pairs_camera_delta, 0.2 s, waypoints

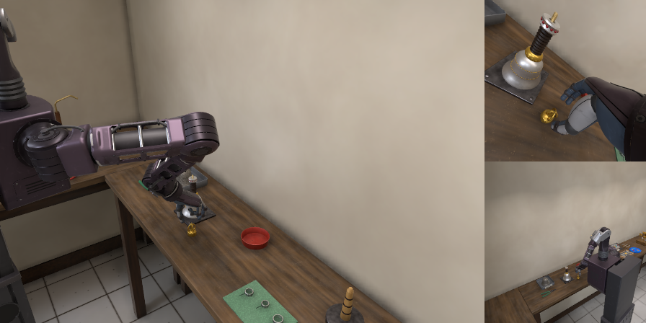R -163 177 1188, -1 89 45, 90 -19 38, 41, tips 12 13 104, 20 66 106, 5 66 105, -8 34 55, -18 33 50. Base. Camera 768, 1 -89 -46

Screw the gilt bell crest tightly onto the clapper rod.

position x=+0 y=+7 z=+4 rotation rx=+0.0 ry=+0.1 rz=+0.0 grip=-1 thumb thumb_x=+0 thumb_y=+0 thumb_z=+0 index index_x=+0 index_y=+0 index_z=+0 middle middle_x=+0 middle_y=+0 middle_z=+0 ring ring_x=+0 ring_y=+0 ring_z=+0 little little_x=+0 little_y=+0 little_z=+0
